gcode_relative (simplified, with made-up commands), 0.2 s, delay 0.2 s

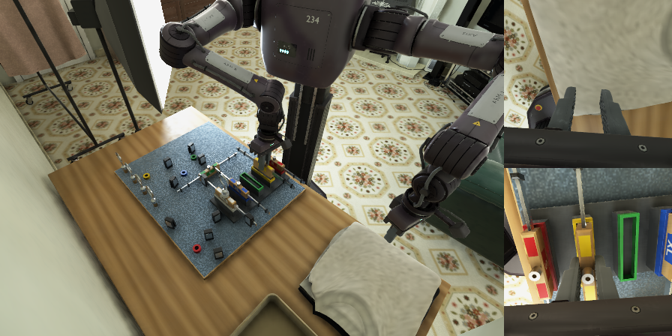R 310 -9 853, 11 -1 -99, 95 -28 11, 15. L 427 431 926, 0 0 -100, 85 -53 0, 28. Base. Camera 913 281 1542, -60 -34 -73, -49 87 0

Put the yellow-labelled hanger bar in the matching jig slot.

T1 G91 G1 X0.2 Y0.1 Z-4.2 A0.0 B0.0 C0.0 S0.1
